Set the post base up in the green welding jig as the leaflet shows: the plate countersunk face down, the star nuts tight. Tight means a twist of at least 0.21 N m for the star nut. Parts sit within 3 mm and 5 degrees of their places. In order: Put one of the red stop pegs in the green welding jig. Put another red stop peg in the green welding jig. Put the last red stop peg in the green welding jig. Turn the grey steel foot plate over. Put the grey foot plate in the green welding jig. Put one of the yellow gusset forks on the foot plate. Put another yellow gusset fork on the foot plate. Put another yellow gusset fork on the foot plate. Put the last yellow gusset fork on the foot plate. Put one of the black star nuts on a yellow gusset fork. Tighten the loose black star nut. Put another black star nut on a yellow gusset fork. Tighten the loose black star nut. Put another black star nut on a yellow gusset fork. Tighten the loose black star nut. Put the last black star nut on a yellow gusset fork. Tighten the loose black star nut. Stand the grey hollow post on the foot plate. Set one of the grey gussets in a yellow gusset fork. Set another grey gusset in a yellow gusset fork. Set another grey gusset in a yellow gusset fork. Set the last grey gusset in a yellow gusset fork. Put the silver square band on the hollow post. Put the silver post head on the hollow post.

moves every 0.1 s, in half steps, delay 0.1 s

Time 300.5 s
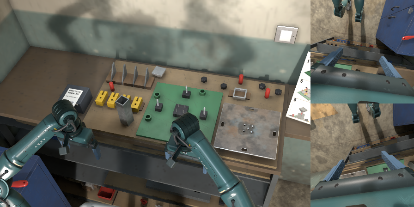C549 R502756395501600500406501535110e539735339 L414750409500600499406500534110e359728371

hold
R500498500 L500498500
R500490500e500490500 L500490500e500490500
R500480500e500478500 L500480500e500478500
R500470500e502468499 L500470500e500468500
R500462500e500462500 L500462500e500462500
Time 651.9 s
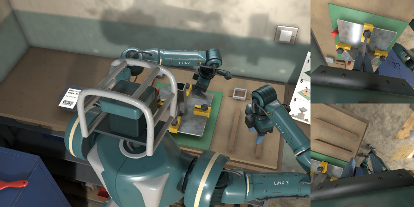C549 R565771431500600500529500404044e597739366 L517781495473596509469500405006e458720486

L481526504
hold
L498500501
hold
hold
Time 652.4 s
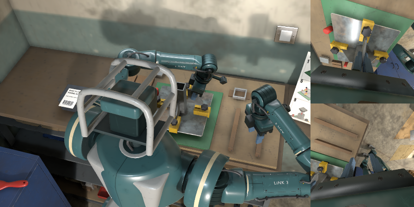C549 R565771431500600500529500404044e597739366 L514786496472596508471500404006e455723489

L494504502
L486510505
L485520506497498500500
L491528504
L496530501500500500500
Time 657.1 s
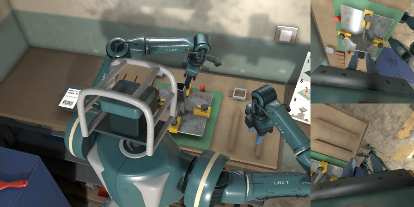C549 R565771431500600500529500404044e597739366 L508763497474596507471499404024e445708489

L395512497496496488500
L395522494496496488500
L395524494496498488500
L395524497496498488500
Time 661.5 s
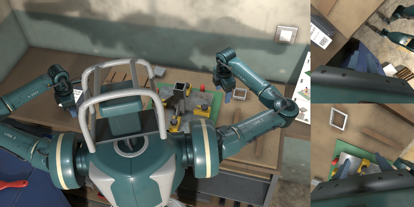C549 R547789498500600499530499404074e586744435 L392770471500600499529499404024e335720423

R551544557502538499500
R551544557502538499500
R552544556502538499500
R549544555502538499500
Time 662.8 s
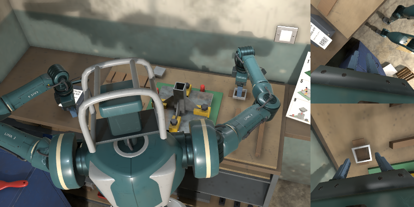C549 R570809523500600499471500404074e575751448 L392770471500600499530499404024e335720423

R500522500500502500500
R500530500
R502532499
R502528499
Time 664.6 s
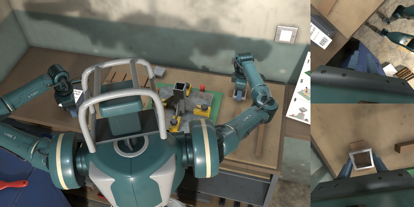C549 R570817523500600499471499404057e574754449 L392770471500600499530499404024e335720423

R473428491500484500500
R459428486500474500500
R450438483500468500500
R446450481498464501500
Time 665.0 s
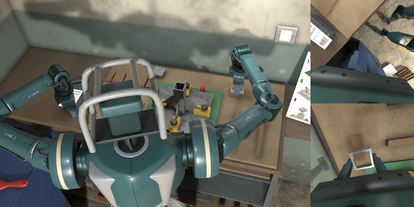C549 R566806522500600500478500402057e577749447 L392770471500600499530499404024e335720423

R443454481498464501500
R443458481500464500500
R444460482500464500500
R446460481498464501500
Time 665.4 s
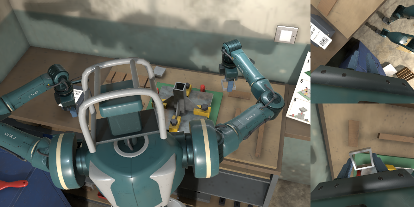C549 R553794517501600500508500400057e578747447 L392770471500600499530499404024e335720423

R444460482498464501500
R443460481500464500500
R443460481500464500500e491480514
R444458482500462500500e488482517
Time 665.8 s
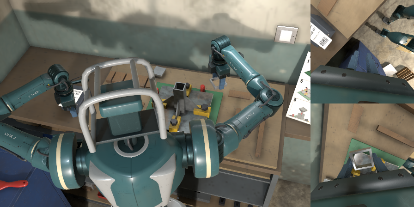C549 R541785513500600500534500406057e577745449 L392770471500600499530499404024e335720423

R444458482500464500500e488484514
R443460481500464500500e486472518
R443458481498464501500e484464519
R443460481498464501500e486466515
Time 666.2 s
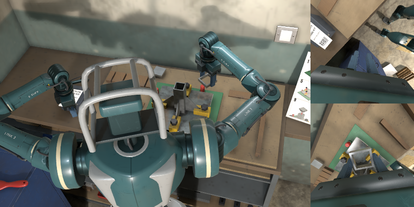C549 R529776509501600500559500419057e574740452 L392770471500600499530499404024e335720423

R444460482500464500500e484456515 Le501498502
R446460481500464500500e480460517
R446458481498464501500e479460516
R443462481498464501500e476456515
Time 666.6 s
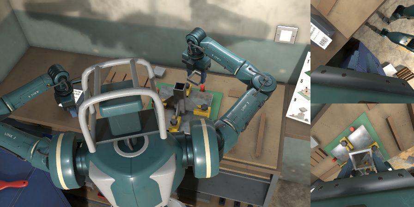C549 R518769506501600500576499435057e570731456 L392770471500600499530499404024e335720423

R444466482500464500500e475458514
R447480483501466502500e475468514
R450504483501468502500e478488514
R463526488500476500500
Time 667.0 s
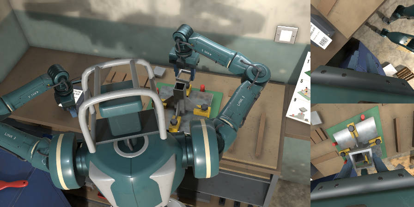C549 R506761502501600500591499458057e565723459 L392770471500600499530499404024e335720423

R482540493
R496534498
R501514502
R500502500
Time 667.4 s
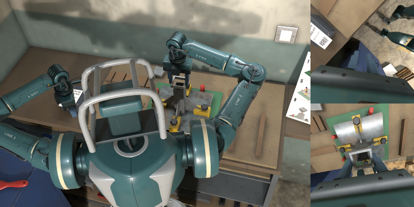C549 R500768500501600500596499471057e563725461 L392770471500600499529499404024e335720423

R500500500
hold
R501500502496500498500
R501504502489500496500
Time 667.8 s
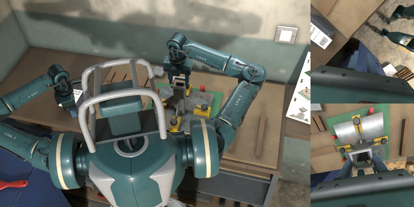C549 R500768500500600500596499471057e563725461 L392770471500600499529499404024e335720423

R500506503484502492500
R500508503484502489500
R498508501487500492500e480488510
R500510500492500496500e486482505
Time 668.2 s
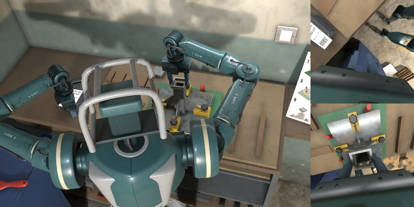C549 R500770500506599489595491471057e559725464 L392770471500600499530499404024e335720423

R500508500e496488501
R502504499
R502500496
R502502496504500502500
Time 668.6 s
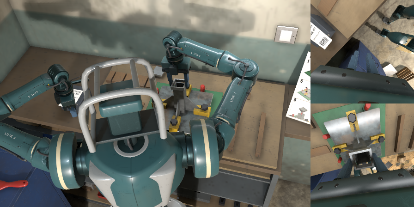C549 R500772500507599487595489471057e557723464 L392770471500600499530499404024e335720423

R502504499507500502500
R500506500509500506500
R500506500510500507500
R500506500513500508500
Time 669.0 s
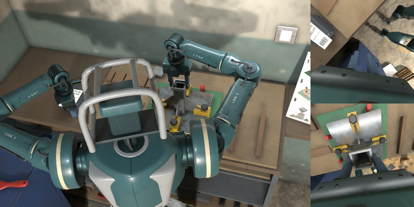C549 R500772500505599491595492470057e560724463 L392770471500600499529499404024e335720423

R498508501512500506500
R498510501508500504500
R500510500
R502510499
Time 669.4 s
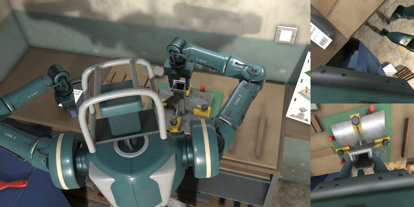C549 R500775500501600500595499470057e563725461 L392770471500600499530499404024e335720423

R500510500
R500512500
R500512500
R500510500
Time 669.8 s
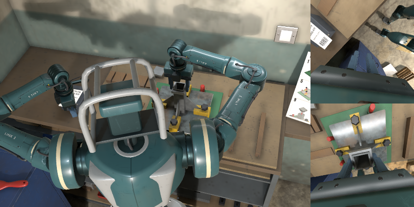C549 R500777500501600499595499470057e564726461 L392770471500600499530499404024e335720423

R500510500
R500510500
R500510500
R500510500
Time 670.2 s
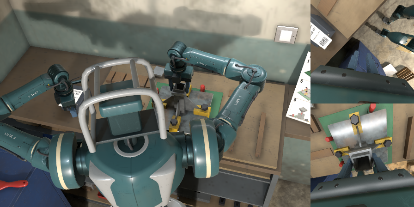C549 R500780500501600499595499470057e564727461 L392770471500600499530499404024e335720423

R500512500
R500512500
R500510500
R500510500
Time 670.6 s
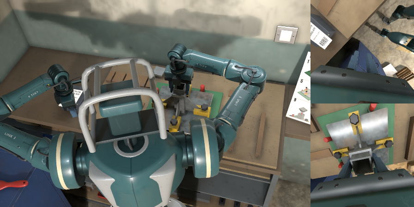C549 R500782500501600499595499470057e564728461 L392770471500600499530499404024e335720423

R500510500
R500510500
R500510500
R500512500
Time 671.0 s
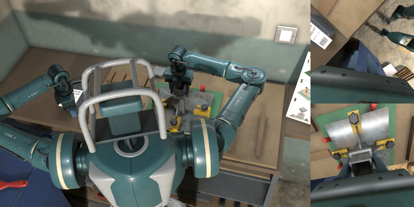C549 R500784500501600499595499470057e564729461 L392770471500600499530499404024e335720423

R500512500
R500510500
R500510500
R500510500
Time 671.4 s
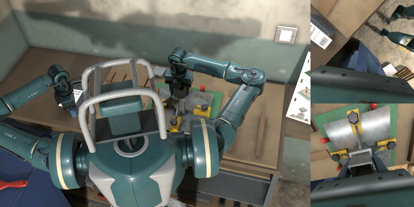C549 R500787500501600499595499470057e564731461 L392770471500600499530499404024e335720423

R499510498
R499510498
R499514498
R500516500
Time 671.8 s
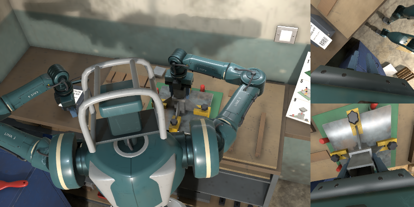C549 R500788500501600500595499470057e564731461 L392770471500600499529499404024e335720423

R500500500
hold
hold
hold
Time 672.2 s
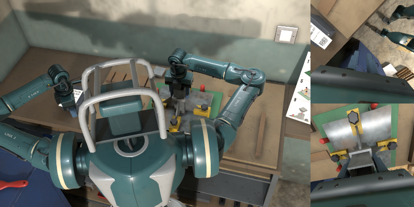C549 R500788500501600500595499470057e564731461 L392770471500600499530499404024e335720423

hold
hold
R502500499500500500517
hold
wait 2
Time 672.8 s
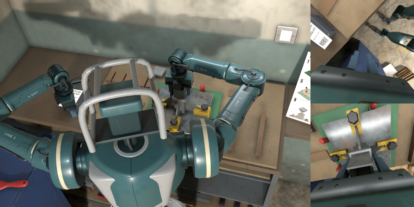C549 R500788500501600500595499470068e564731461 L392770471500600499530499404024e335720423

R500496500
R500478500
R499456498
R499428498
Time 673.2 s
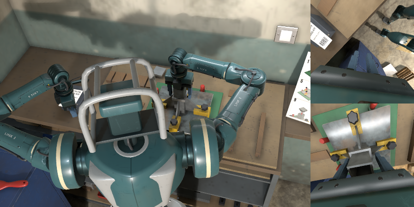C549 R500787500501600499595499470074e564731461 L392770471500600499530499404024e335720423

R505412494
R525416476500498500500
R546436458500496500500
R564474442500494500500
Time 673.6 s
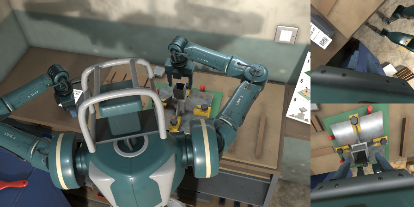C549 R502770498501600500596499471074e566724459 L392770471500600499530499404024e335720423

R572508433500494500500
R574522429499494498500
R569522435499494498500
R554518449498494501500
